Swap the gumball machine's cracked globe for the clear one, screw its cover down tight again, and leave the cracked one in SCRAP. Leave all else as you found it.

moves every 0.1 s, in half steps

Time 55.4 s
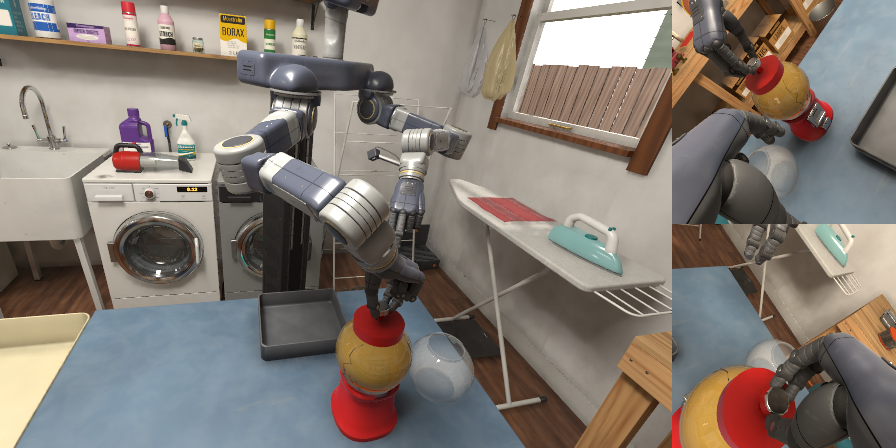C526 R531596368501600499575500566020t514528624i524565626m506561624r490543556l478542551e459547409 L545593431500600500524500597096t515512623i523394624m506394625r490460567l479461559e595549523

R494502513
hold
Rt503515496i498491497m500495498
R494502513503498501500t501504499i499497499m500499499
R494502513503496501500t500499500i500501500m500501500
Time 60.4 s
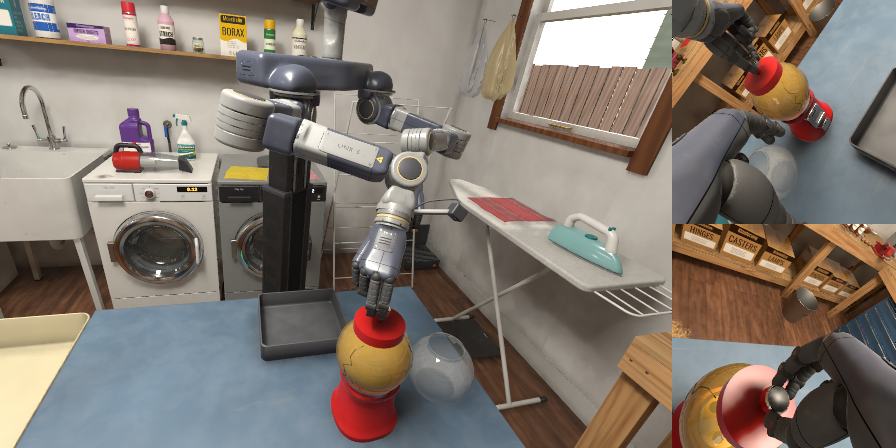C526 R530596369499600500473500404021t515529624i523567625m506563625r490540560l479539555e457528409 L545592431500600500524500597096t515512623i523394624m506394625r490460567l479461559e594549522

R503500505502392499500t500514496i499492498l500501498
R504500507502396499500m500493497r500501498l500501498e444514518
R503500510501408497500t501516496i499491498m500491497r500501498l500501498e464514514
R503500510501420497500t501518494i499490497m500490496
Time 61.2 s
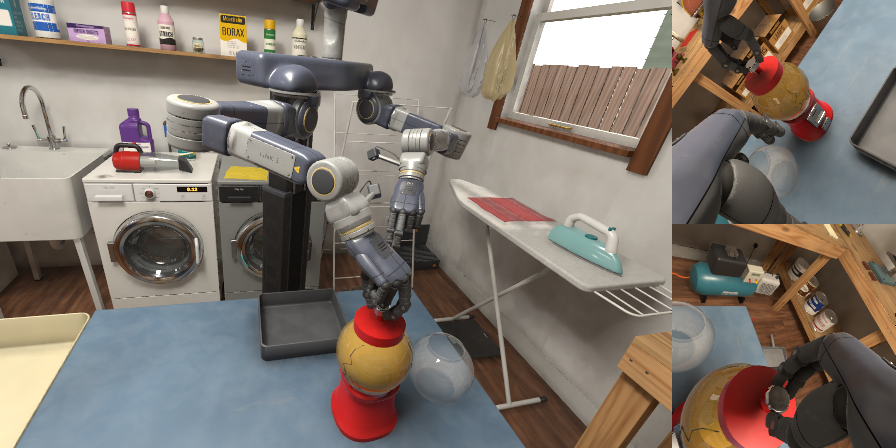C526 R530596368499600499586500449020t514530624i524567625m506563625r490542556l478541551e434534418 L545592431500600500523500597096t515512623i523394624m506394625r490460567l479461559e595549523

R503498510502424499500e555588476
R502496512502414499500e580598471
R501496513504408500500
R500496516504398500500
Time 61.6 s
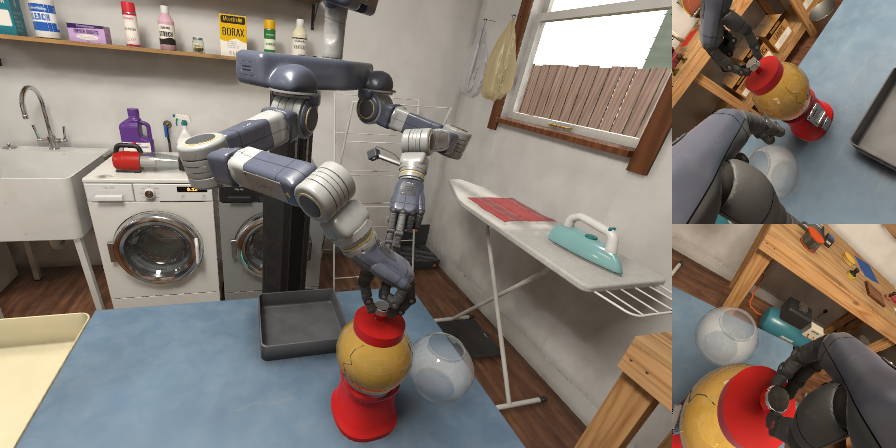C526 R530596368500600499600500509020t514530624i524567625m506563625r490542556l478541551e442550415 L545592431500600500523500597096t515512623i523394624m506394625r490460567l479461559e595549523

R500494516503400501500
R497496515503426501500
R496496514502456499500t504518494i499491497r500501500
R496496514502480499500
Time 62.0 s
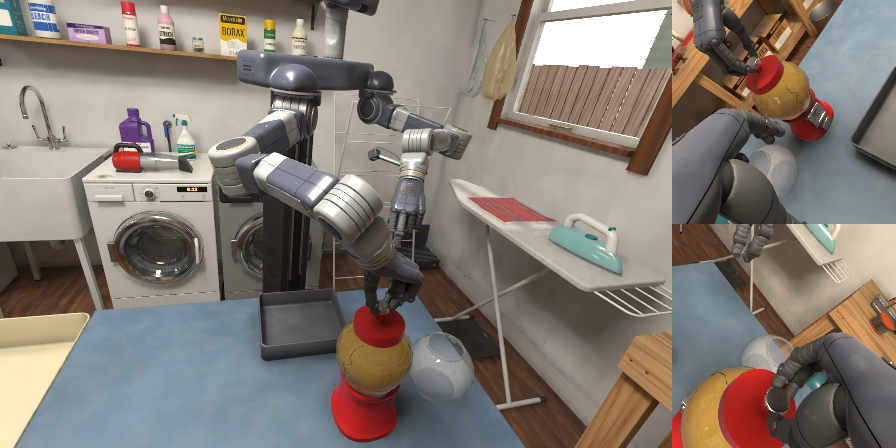C526 R531595368501600499580500560020t513529624i524566625m506562625r490542556l478542551e457549410 L546593431500600500523500597096t515512623i523394624m506394625r490460567l479461559e595549523

hold
hold
hold
R498498508
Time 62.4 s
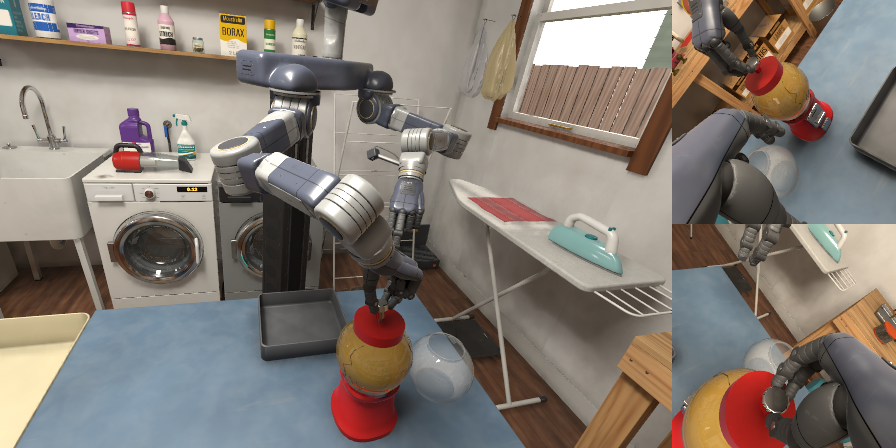C526 R530595369501600500578499562020t514529624i524566625m506562624r490543556l478542551e458548409 L545592431500600500524500597096t515512623i523394624m506394625r490460567l479461559e595549523

R498492508
R496480509t504519494i498492498m499492497
R493470508501502502500e541472488
R478468506501512502500
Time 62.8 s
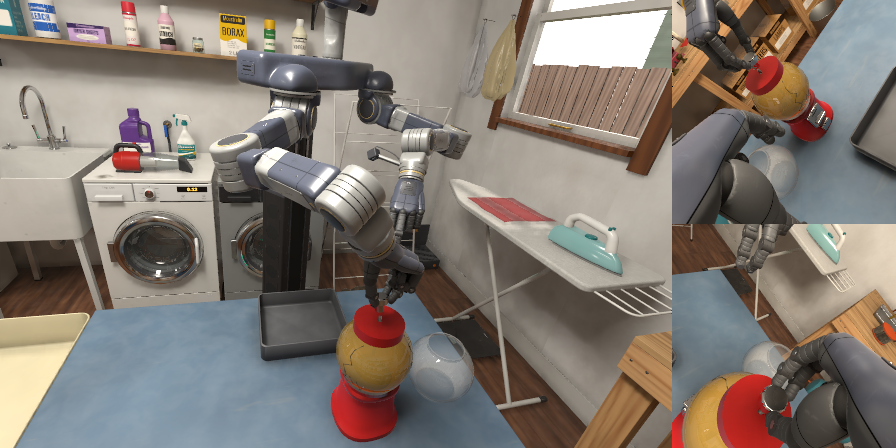C526 R530591369500600500578500562019t515530623i524567625m506561624r490543556l478542551e457546409 L545593431500600500524500597096t515512623i523394624m506394625r490460567l479461559e595549523

R457470501500524500500i499490497
R431482500499538498500
R409494499500550500500
R402498498500556500500
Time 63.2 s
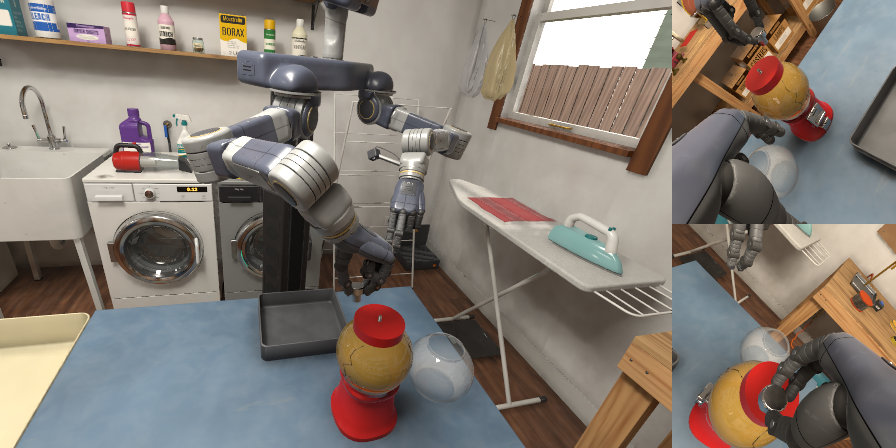C526 R516586368500600500592500538018t516530623i524567625m505561624r490543556l478542551e440547415 L545592431500600500524500597096t515512623i523394624m506394625r490460567l479461559e595549523

R402498498502556499500e438506537
R403498500500554500500e446502538
R403498500500554500500e453502538
R405498499500554500500e458500540
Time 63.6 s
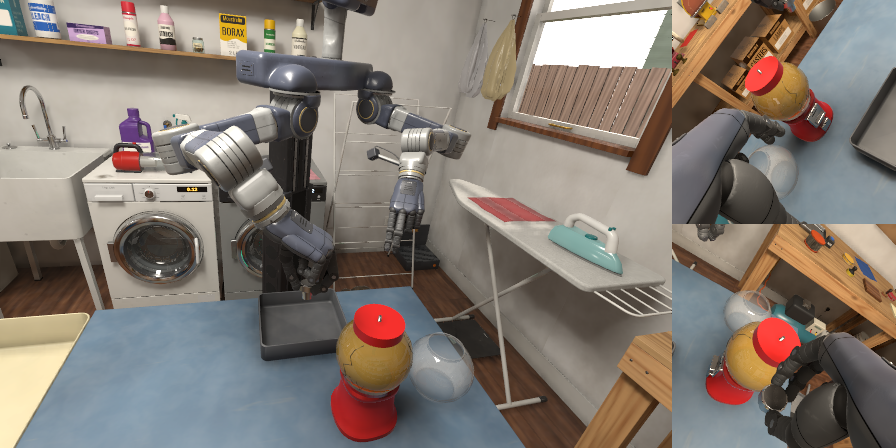C526 R497586367500600500600500502018t516531623i524567625m505560624r490543556l478542551e421549429 L545592431500600500524500597096t515512623i523394624m506394625r490460567l479461559e595549523

R407498498500552500500t501517495i498489497m500494498e466500538
R424498500500540500500e481498523
R448500502500528500500e494496506
R476500502
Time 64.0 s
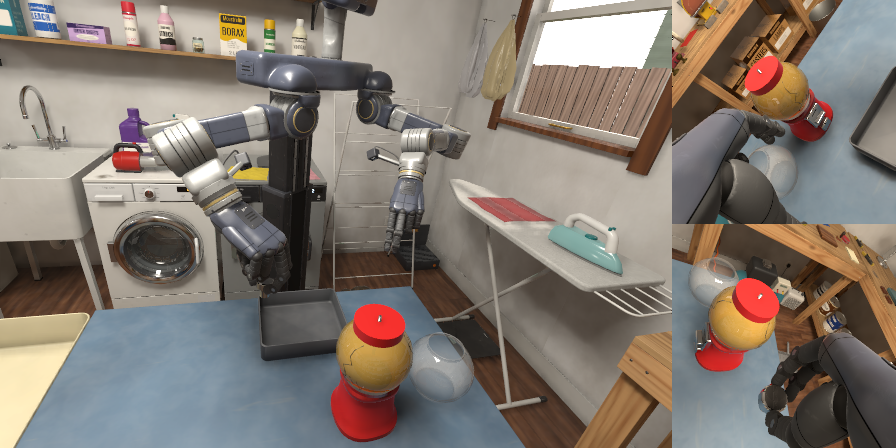C526 R478586366500600500594500465018t515531624i524567625m505560625r490543556l478542551e412549441 L545592431500600500524500597096t515512623i523394624m506394625r490460567l479461559e595549523

R495500503500504500500
hold
hold
hold
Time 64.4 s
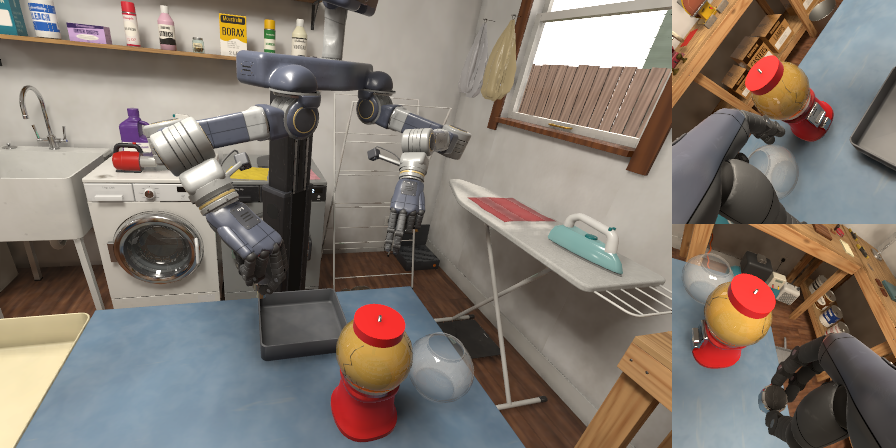C526 R478586366500600500593500463018t515531624i524567625m505560625r490543556l478542551e412549442 L545592431500600500523500597096t515512623i523394624m506394625r490460567l479461559e595549523

hold
R496498505
R496498505
hold
R499500505
hold
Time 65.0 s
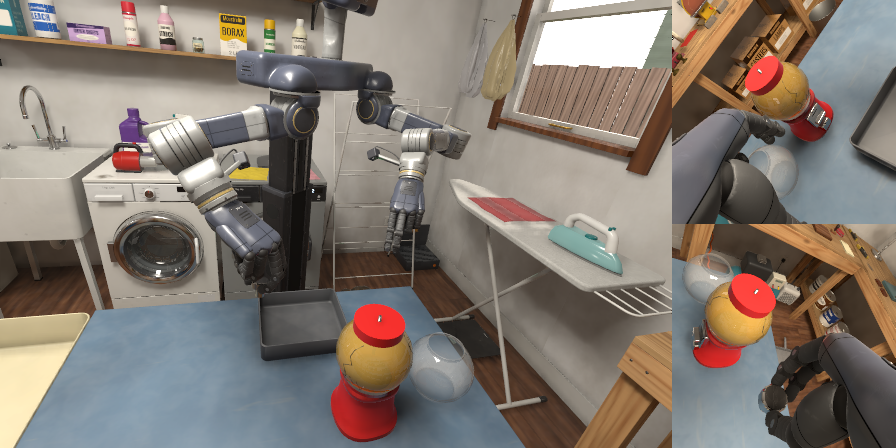C526 R477585366500600500593500464018t515531624i524567625m505560625r490543556l478542551e411549442 L545592431500600500524500597096t515512623i523394624m506394625r490460567l479461559e595549523

hold
R500500504 L499500505
R502500503 B500500499
R506500503500498500500 L501500506 B500500497
R508500502 L505500509500498500500 B500500496
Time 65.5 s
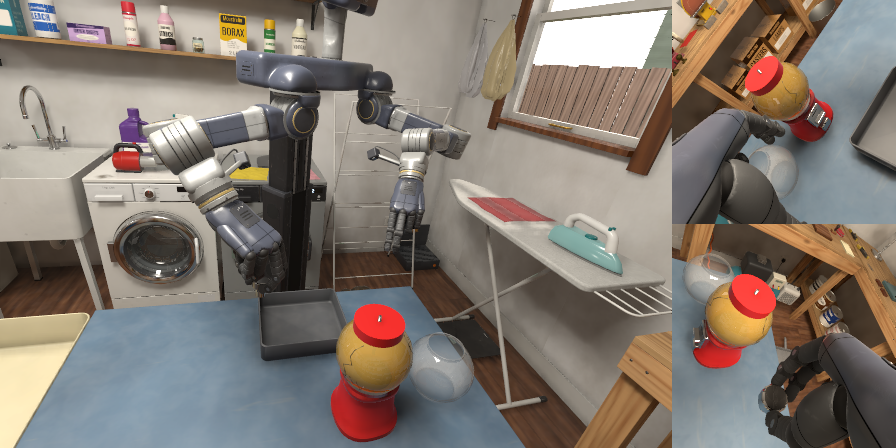C526 R478585366500600500593500464018t515531624i524567625m505560625r490543556l478542551e411549442 L545592431500600500524500597096t515512623i523394624m506394625r490460567l479461559e595549522

R509500504500498500500 L505502509 B500500495
R512500505 L506502510500496500500 B500500494
R515500503500496500500 L509500511 B500500492
R520500502 L510500513499496498500 B500500491
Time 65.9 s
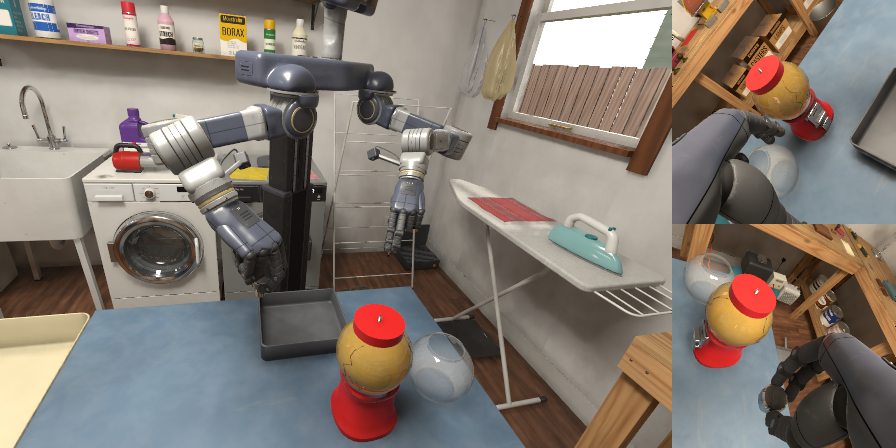C526 R477585366500600500593500464018t515531624i524567625m505560625r490543556l478542551e411549441 L546592431500600500523500597096t515512623i523394624m506394625r490460567l479461559e596549522

R523500503500496500500t501517495i498488497 L512500512 B500500490
R525500503499494498500 L513502513502496499500 B500500489
R527500502 L514502515500494500500 B500500487
R530500502500496500500 L517500515500494500500 B500500486
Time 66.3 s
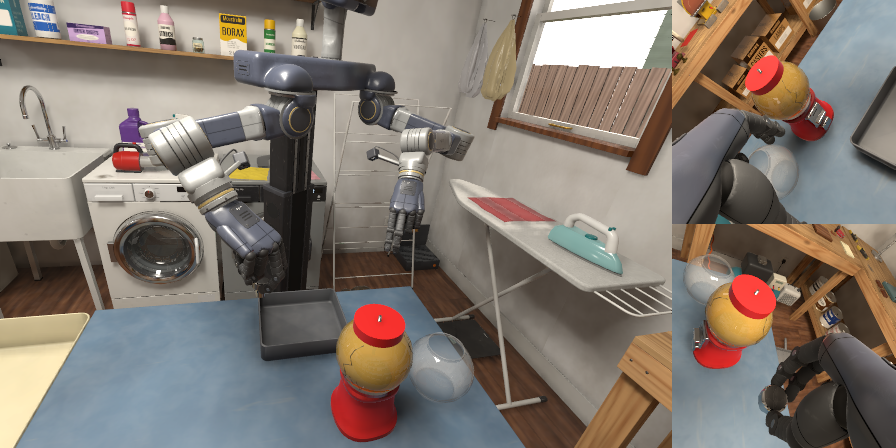C526 R477585366501600500593499463018t514531624i524567625m505561625r490543556l478542551e410550441 L545592431500600499523501597096t515512623i523394624m506394625r490460567l479461559e597550521

R531500504500494500500e533486452 L520500516500494500500 B500500485
R533500502500494500500 L521500517500494500500 B500500485
R536500502498494501500 L521502520500494500500 B500500484
R540500501500492500500 L521502520500494500500 B500500483
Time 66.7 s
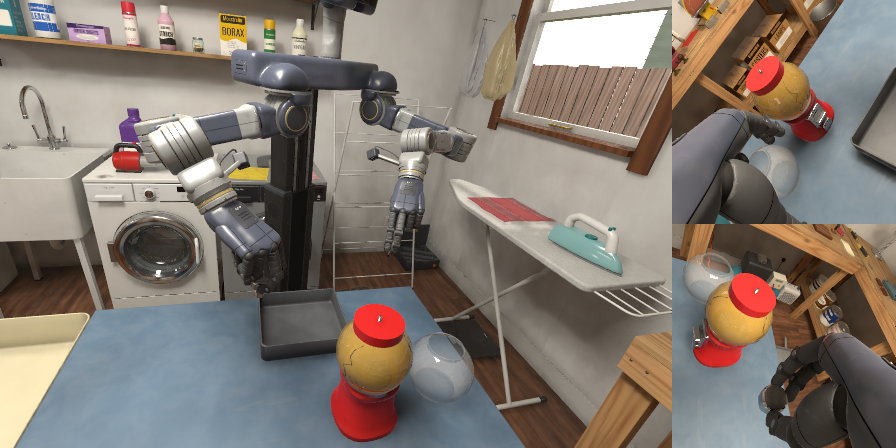C526 R477586366500600500593500463018t514531624i524567625m505561625r490543556l478542551e408548440 L545592431500600499523501597096t515512623i523394624m506394625r490460567l479461559e599550520

R541500502499492498500 L524502520500494500500 B500500481
R544500502499492498500 L524500519502492499500e512498516 B500500480
R545500503500492500500 L526500521502492499500 B500500480
R547498501500492500500 L526500520500492500500 B500500480
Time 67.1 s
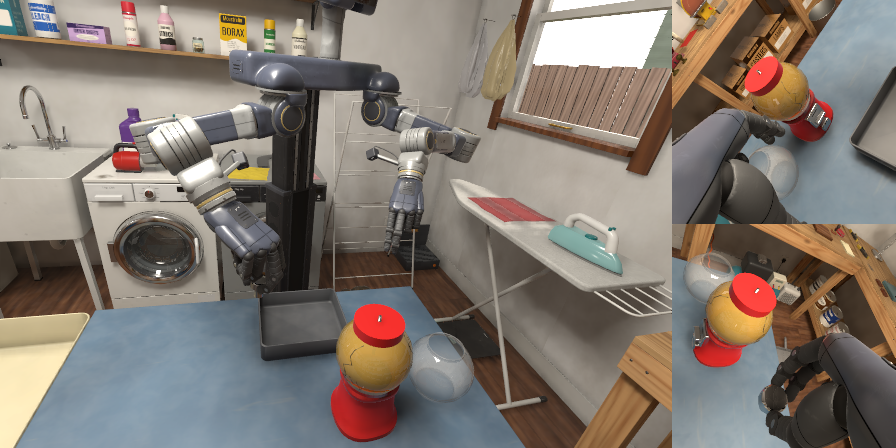C526 R477586366500600500593500464018t514531624i524567625m505561625r490543556l478542551e406548440 L545592431500600500524500597096t515512623i523394624m506394625r490460567l479461559e601550518

R548500502500492500500e545488445 L529502520500492500500 B500500479
R549500503499492498500 L529502522500492500500 B500500478
R549500502499492498500 L529502525500492500500 B500500477
R551500503500492500500 L530500524500492500500 B500500477
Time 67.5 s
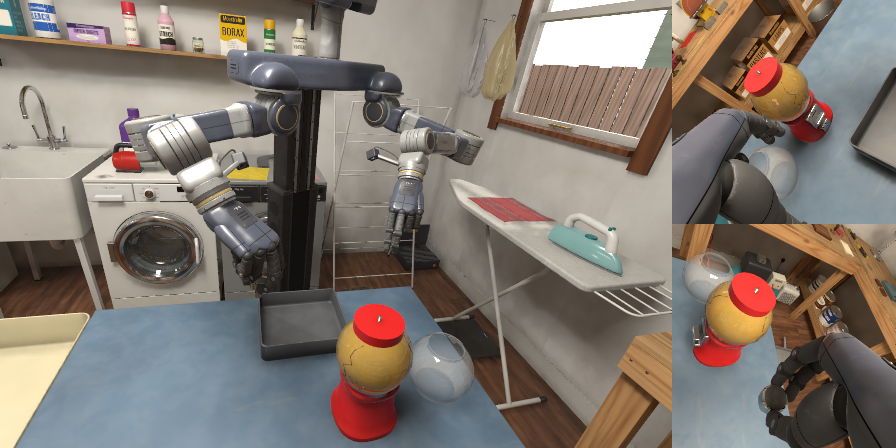C526 R477586366500600500593500463018t514531624i524567625m505561625r490543556l478542551e404547439 L545593431500600499524501597096t515512623i523394624m506394625r490460567l479461559e603551516

R551500502500492500500 L532500522500490500500 B500500476
R554498501500490500500i497487496m501495498 L532500522500490500500 B500500476
R555498501500490500500e554490443 L531502523501490499500e511498520 B500500476
R555500503499490499500e555488442 L532502525501490499500 B500500476
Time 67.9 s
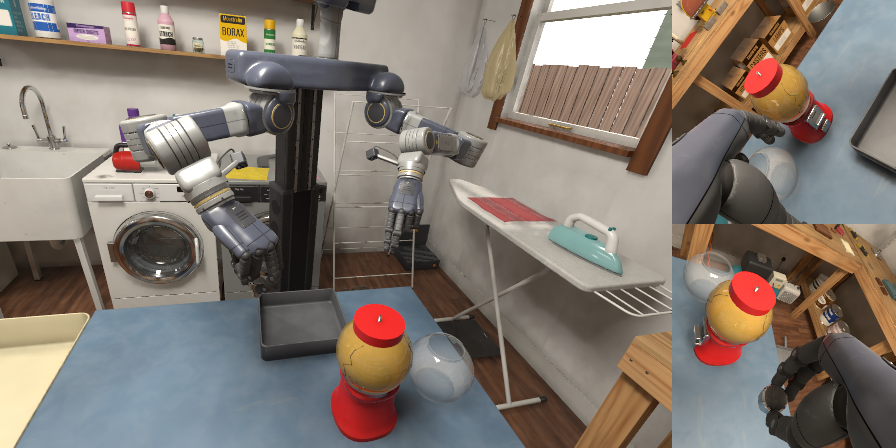C526 R476585366500600500593500463018t514531624i524567625m506561625r490543556l478542551e403546438 L544592430500600500524500597096t515512623i523394624m506394625r490460567l479461559e605551513

R554500504499490499500e556496445 L532500524500492500500 B500500476
R554500502500492500500e558496444 L533500524500492500500 B500500476
R556500503500492500500 L533502523500490500500 B500500476
R556498502498490499500 L532502524500490500500 B500500476
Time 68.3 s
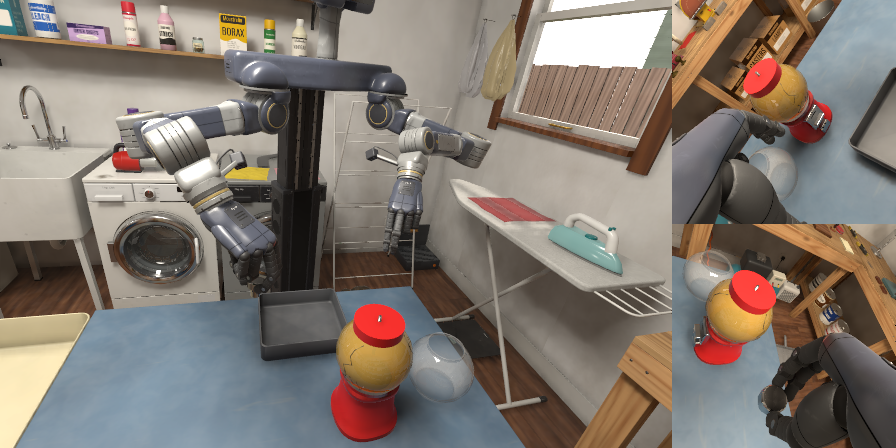C526 R476586366500600500593500463018t514530624i523567625m506561625r490543556l478542551e402545438 L544592430500600500524500597096t515512623i523394624m506394625r490460567l479461559e608552511

R556498501498490499500 L533500523500492500500 B500500476
R554500501500492500500 L533500523500492500500 B500500476
R553500502500492500500 L532500524500490500500 B500500476
R552498502498490499500 L531502522500490500500e509500521 B500500477
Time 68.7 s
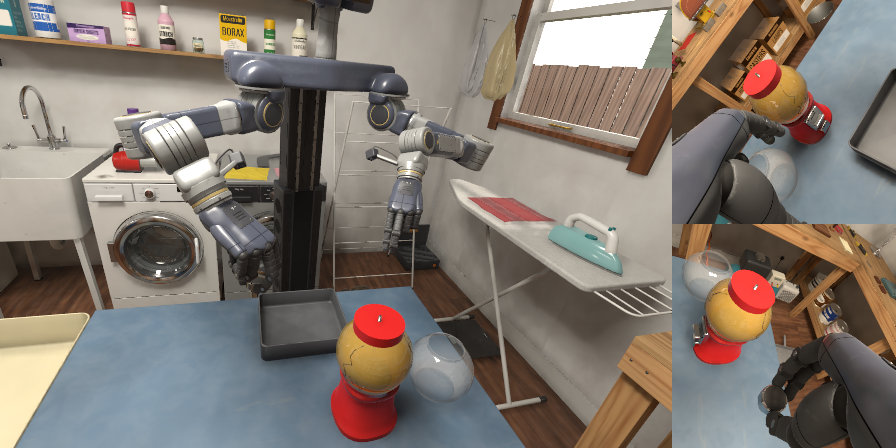C526 R475586366500600500593500462018t514530624i523567625m506561625r490543556l478542551e401545438 L544592430500600499525501597096t515512623i523394624m506394625r490460567l479461559e609553510

R551500503498490499500 L530502523501492498500 B500500477
R550500504500492500500 L531502522501492498500 B500500478
R548500502500492500500e560492453 L529502521500492500500 B500500478
R548498501500492500500 L528500519500492500500 B500500479
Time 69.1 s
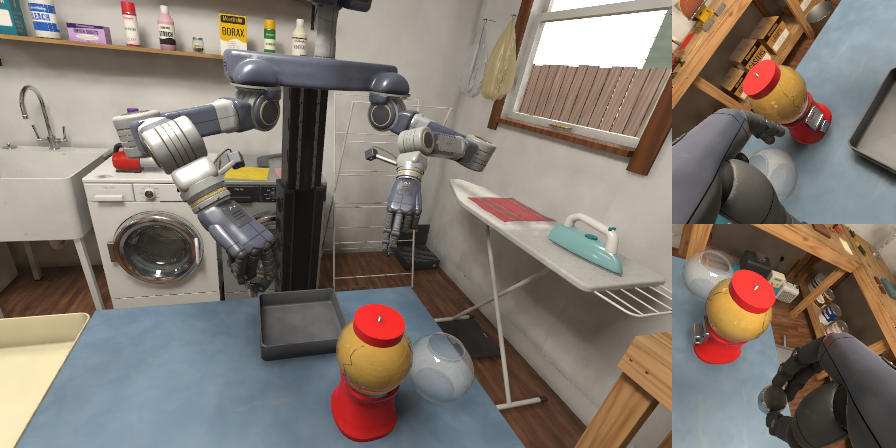C526 R475586366500600500593500463018t514530624i523567625m506561625r490543556l478542551e401544439 L544592430500600499525500597096t515512623i523394624m506394625r490460567l479461559e610553508

R546498501500492500500 L527500521500492500500 B500500480
R546500503498492499500 L526502519500492500500 B500500481
R544500503498494499500 L526502519500492500500 B500500481
R539498502500494500500 L524502519500494500500 B500500482
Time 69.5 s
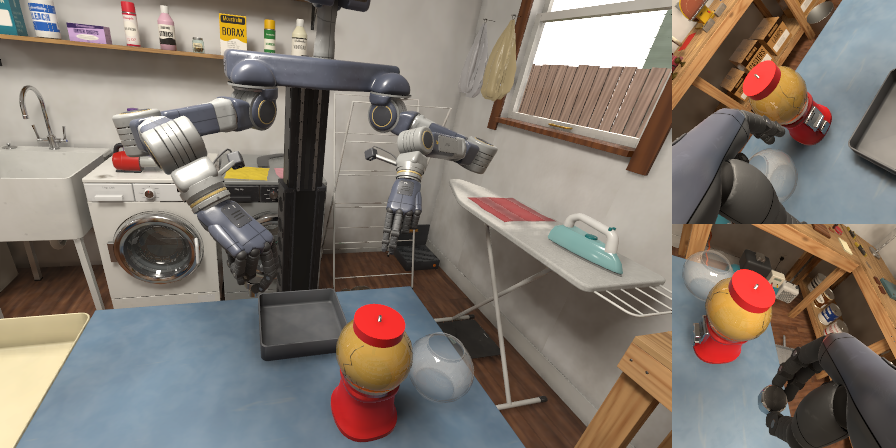C526 R474586366500600500593500462018t514530624i523567625m506561625r490543556l478542551e401544439 L544592430500600499525501597096t515512623i523394624m506394625r490460567l479461559e611554507

R537498503500494500500 L522502518500494500500 B500500483
R536500504500494500500 L521502517500494500500e503498508 B500500484
R534500503500494500500t503517494i499488496 L520500514501494498500e505494504 B500500485
R531500503498494499500 L518500515500494500500e504498506 B500500486
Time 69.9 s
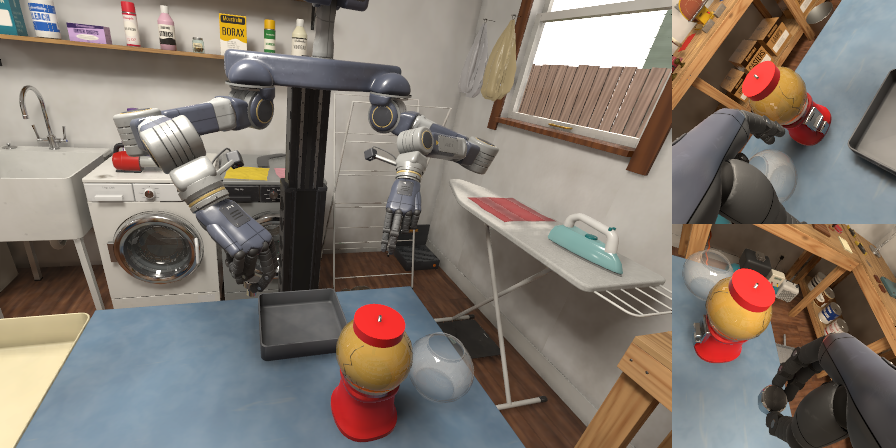C526 R474585366500600500593500462018t514530624i523567625m506561625r490543556l478542551e401543440 L543592430500600499525501597096t515512623i523394624m506394625r490460567l479461559e612554506

R529500504498496499500 L518502514e501502507 B500500487
R524500504500496500500 L516502513500496500500e497504501 B500500488
R523498503500496500500 L512500512 B500500490
R521498502500496500500 L511500511500496500500 B500500491
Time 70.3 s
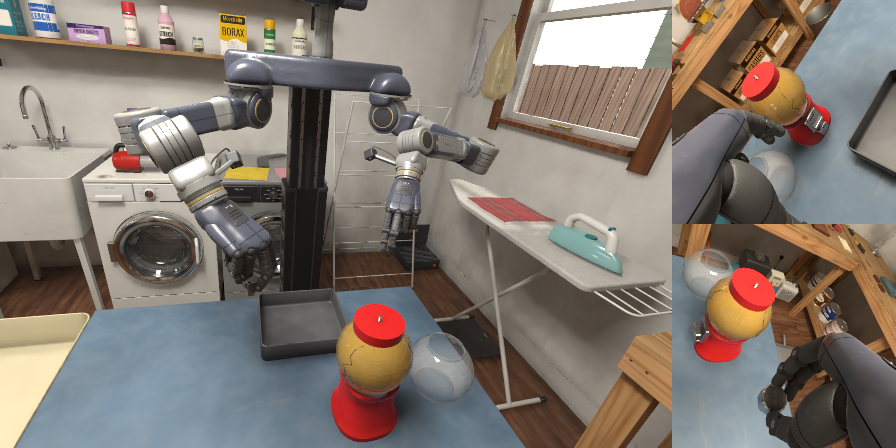C526 R473585367500600500592500462018t514530624i524567625m506561625r490543556l478542551e402543440 L543592430500600499526501597096t515512623i523394624m506394625r490460567l479461559e612554505

R518500503 L512502509 B500500492
R516500504500498500500 L510502508500498500500 B500500493
R511500504 L507500509500498500500 B500500494
R509500505498498499500 L505500508 B500500496
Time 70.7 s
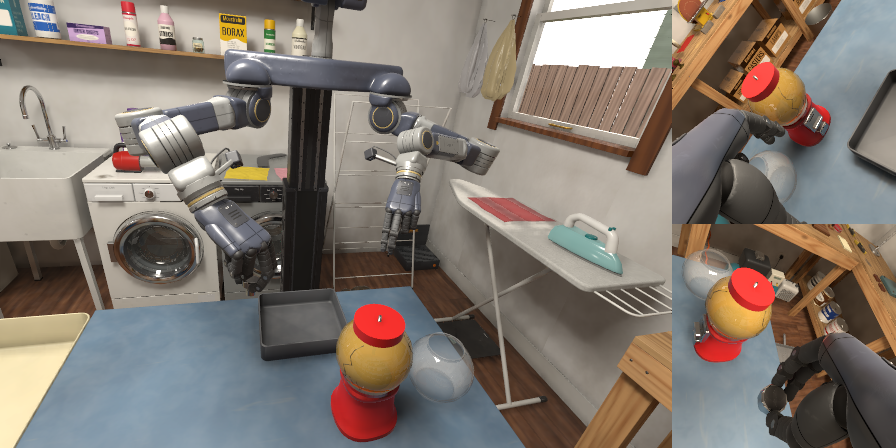C526 R473586366500600500592500462018t514530624i524567625m506561625r490543556l478542551e402543441 L543592430500600499526501597096t515512623i523394624m506394625r490460567l479461559e612555505

R506500507 L502502505500498500500 B500500497
L500502504
R501498504
R501498504500500500500
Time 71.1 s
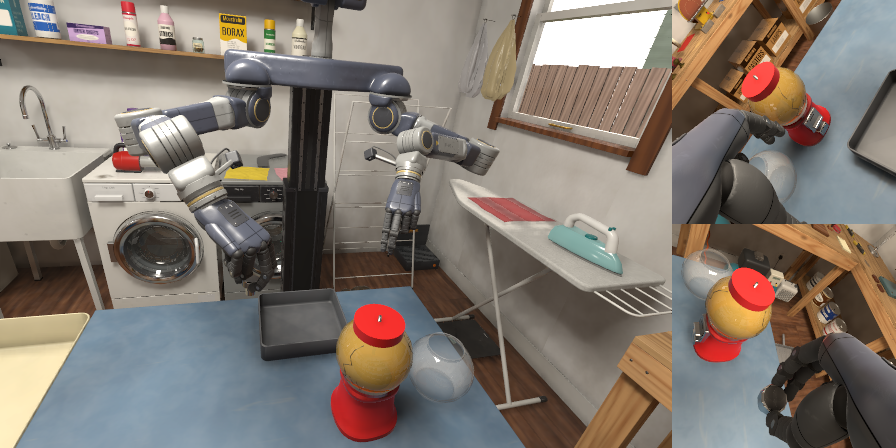C526 R473586367500600500592500462018t514530624i524567625m506561625r490543556l478542551e402543441 L543592430500600499526501597096t515512623i523394624m506394625r490460567l479461559e612555505

hold
R499500504
hold
hold
R500500506t504517495 L495502485
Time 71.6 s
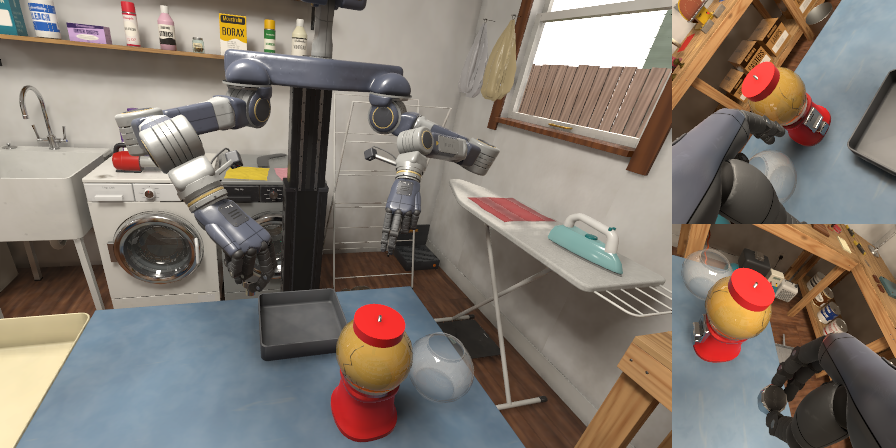C526 R473585366500600500592500462018t514530624i524567625m506561625r490543556l478542551e402543441 L543592430500600499526501597096t515512623i523394624m506394625r490460567l479461559e612555505

L490502462
L485500435
L482500415e459488415
L479502405e453486413
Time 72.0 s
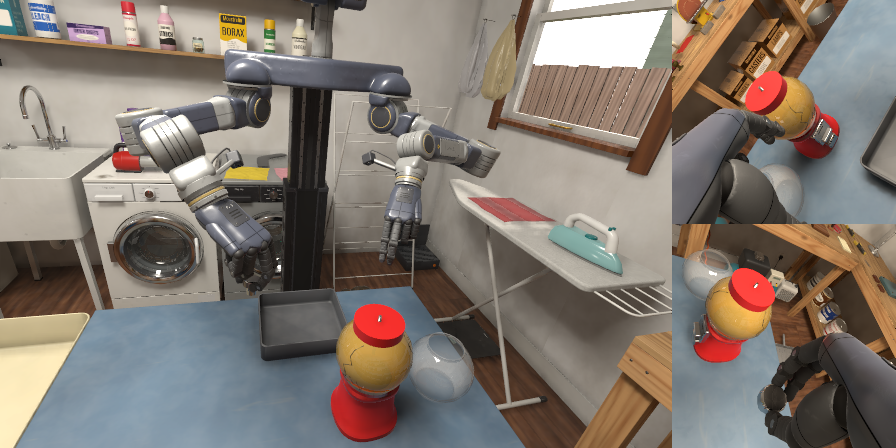C526 R474586367500600500592500462018t515530624i524567625m506561625r490543556l478542551e402543441 L540593416500600500526500597096t515512623i523394624m506394625r490460567l479461559e608553494

L479500405e445490416
L479500407500498500500e441492421
L480500408e434492423
L480500408e427492425
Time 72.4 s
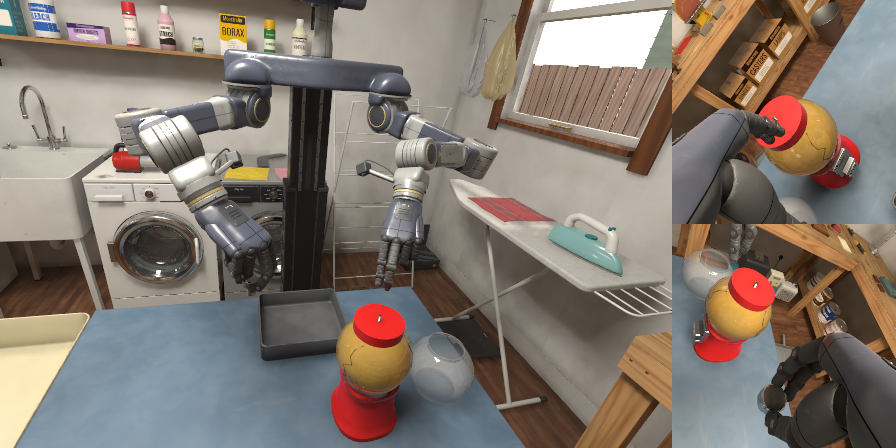C526 R473586367500600500592500462018t515530624i524567625m506561625r490543556l478542551e402543441 L536593394500600501525499597096t515512623i523394624m506394625r490460567l479461559e597550478

L480500408e419492426
L480506408e412494432
L482510415
L488522447
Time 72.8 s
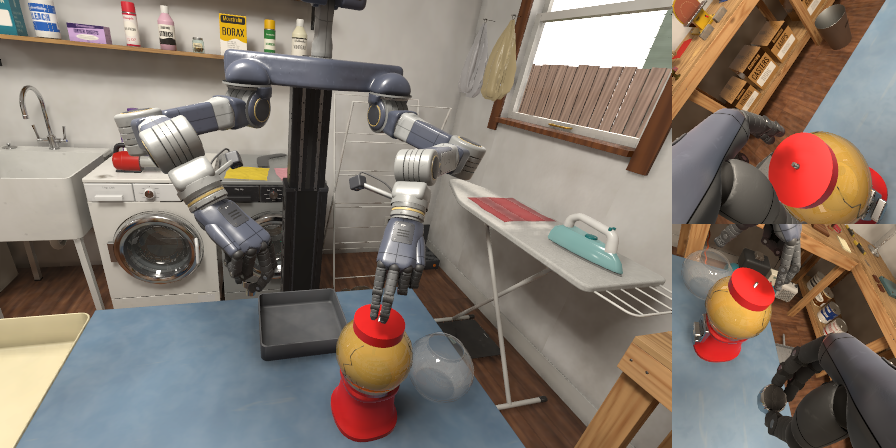C526 R473586366500600500592500462018t515530624i524567625m506561625r490543556l478542551e402543441 L532593374500600501525499597096t515512623i523394624m506394625r490460567l479461559e583547466

L494530481
L502522501
hold
L502500507
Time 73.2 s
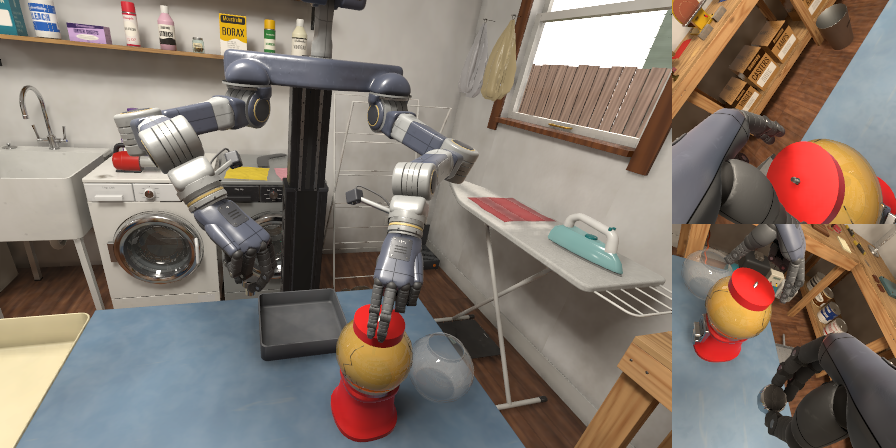C526 R473586367500600500592500462018t515530624i524567625m506561625r490543556l478542551e402543441 L531598369500600500525500597096t515512623i523394624m506394625r490460567l479461559e580549465

hold
L498502506
L500512506
L500522506
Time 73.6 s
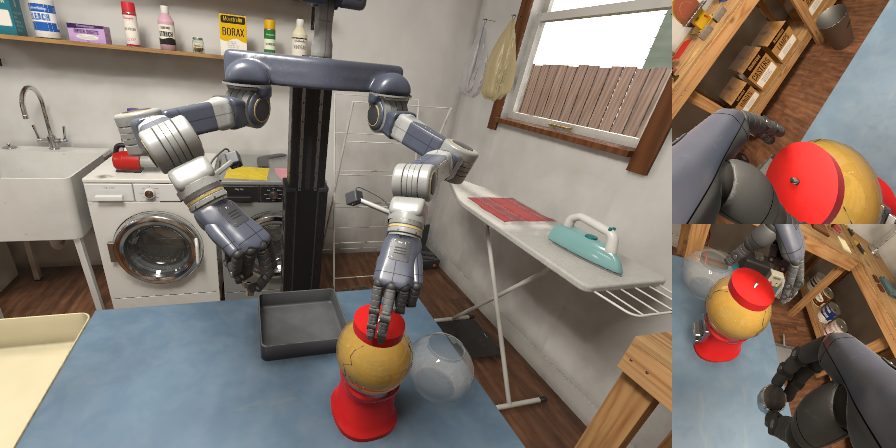C526 R473586366500600500592500462018t515530624i524567625m506561625r490543556l478542551e402543441 L531599368500600500525500597096t515512623i523394624m506394625r490460567l479461559e580550464

L502524507
L502520507
L502514507
L500508506
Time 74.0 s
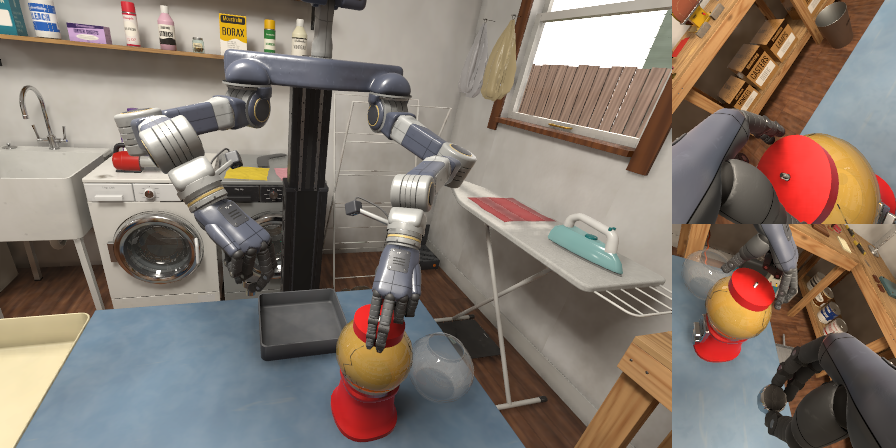C526 R473586367500600500592500462018t515530624i524567625m506561625r490543556l478542551e402543441 L531604368500600500525500597096t515512623i523394624m506394625r490460567l479461559e579553465

L500504506
hold
hold
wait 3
L501498509
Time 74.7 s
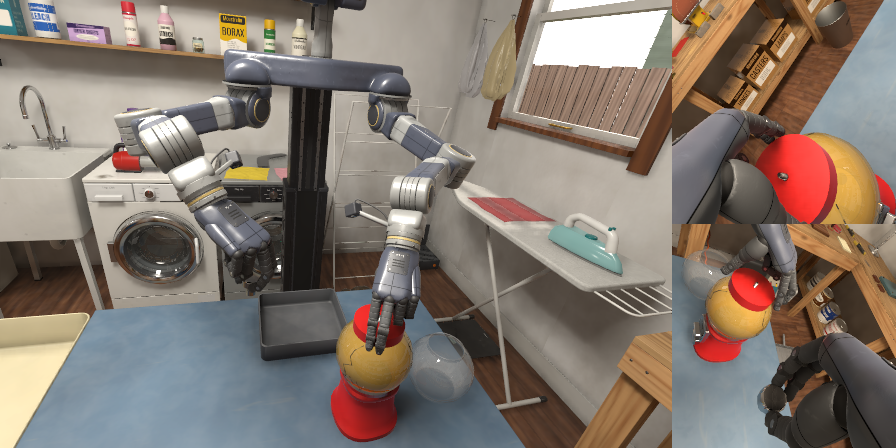C526 R473586367500600500592500462018t515530624i524567625m506561625r490543556l478542551e402543441 L531604368500600500525500597096t515512623i523394624m506394625r490460567l479461559e579553465

L500498511
hold
Rt502517495
hold
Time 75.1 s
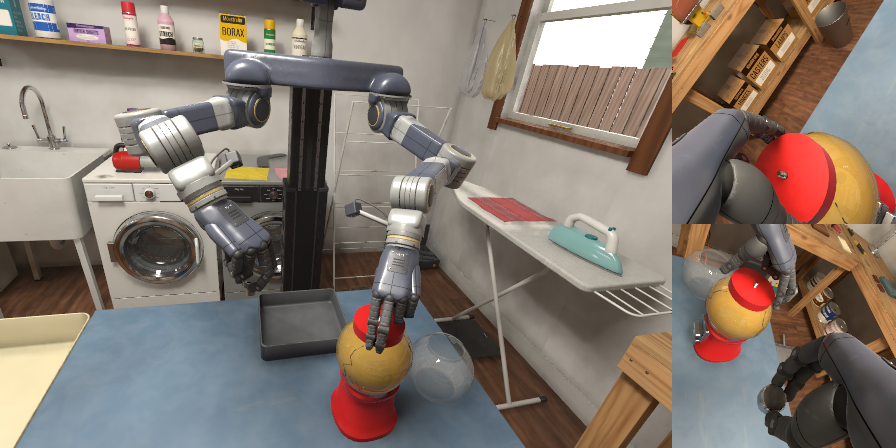C526 R473586367500600500592500462018t515530624i524567625m506561625r490543556l478542551e402543441 L531604369500600500525500597096t515512623i523394624m506394625r490460567l479461559e579553465

Lt500496501i501507501m500504500
Li501508501m500505500
Lt500496501i500507501m500505500
Lt500493501i500505500m500505500
Li499500500m500505500
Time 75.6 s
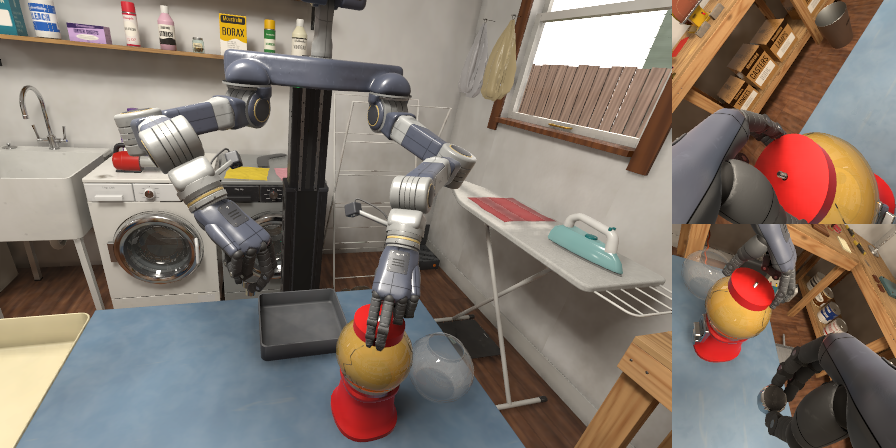C526 R473586366500600500592500462018t515530624i524567625m506561625r490543556l478542551e402543441 L531604369500600500525500597089t515506624i524403625m506401625r490460567l479461559e579553465

Lt500497500m500505500
Lt500501500m501500500
Lt500492501i500506501m500504500r500500499
Lt500482502i500511501m500508500r500500497l500500498
Lt500476502i500514501m500512500l501500497
Lr500500497
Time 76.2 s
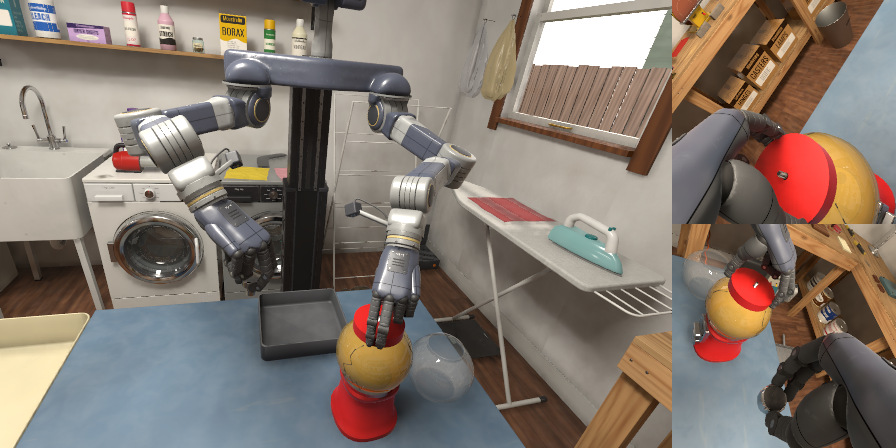C526 R473586367500600500592500462018t515530624i524567625m506561625r490543556l478542551e402543441 L531604369500600500525500597085t515503625i524403625m506403625r490460564l479461557e579553465

Lt501477501i499513501m500512500r500500497l501499497
Lr500500497
Lr500500497l500500498
Lr500500497l500500498
hold
L502498507r500499497l500499498
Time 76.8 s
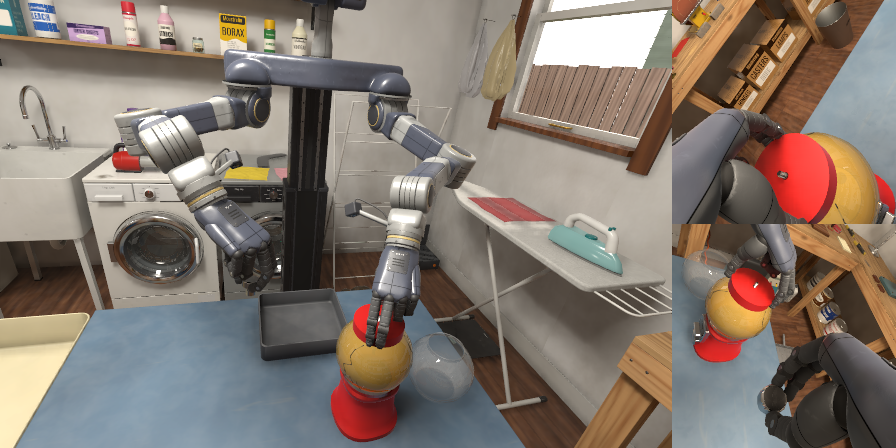C526 R473586367500600500592500462018t515530624i524567625m506561625r490543556l478542551e402543441 L531604369500600500525500597084t515503625i524403625m506403625r490460559l479460553e579553465

L502494507
L500486506
L500476506r500499498l500499499
L499468508
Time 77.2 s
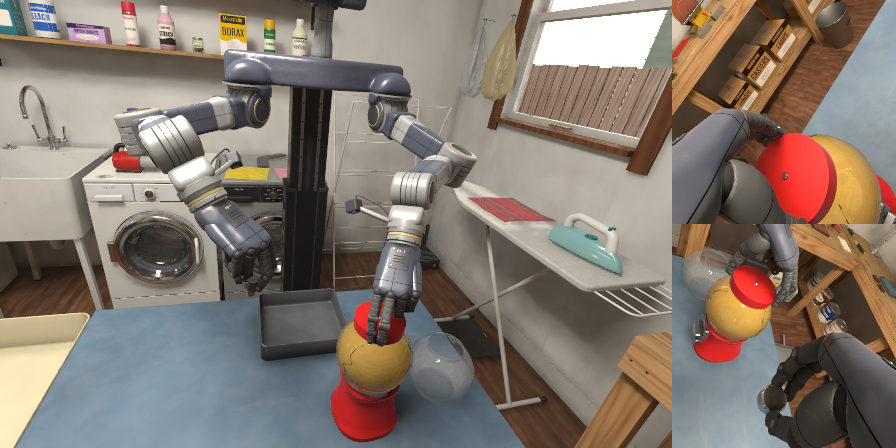C526 R473586366500600500592500462018t515530624i524567625m506561625r490543556l478542551e402543441 L531602369500600500525500597084t515503625i524403625m506403625r490459557l478459552e579552465

L501456515e482478485
L506448525r499498499l500499499e495474492
L516458555e520490509
L525476584e542508530
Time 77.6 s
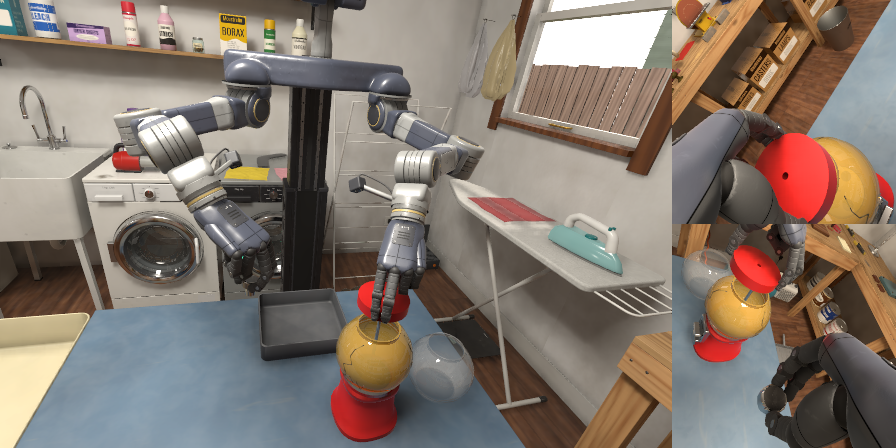C526 R473586366500600500592500462018t515530624i524567625m506561625r490543556l478542551e402543441 L532592374500600500525500597084t515502625i524403625m506403625r490457556l478458551e585547467

L529496600e551516542
L530508605e549520548
L530522605e545526553
L528536599
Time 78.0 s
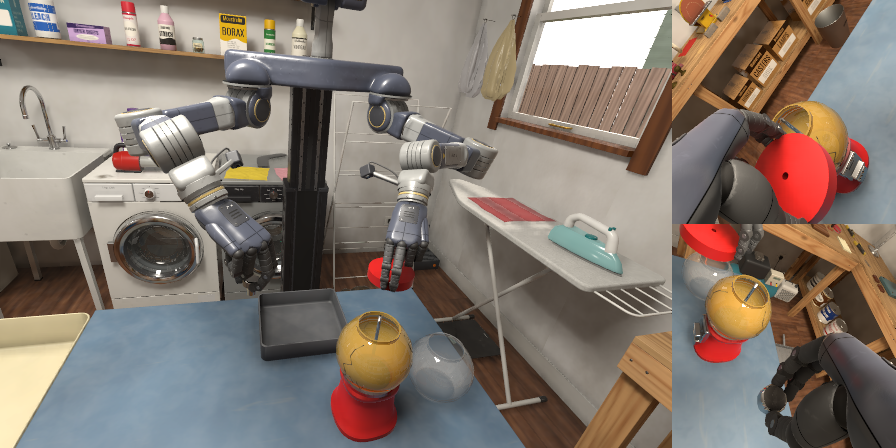C526 R474585367500600500592500462018t515530624i524567625m506561625r490543556l478542551e402543441 L539593396500600499525501597084t515502625i524403625m506403625r489457556l478458551e600551482

L523558587
L519576575
L516586566e507550545
L515592559e500548540
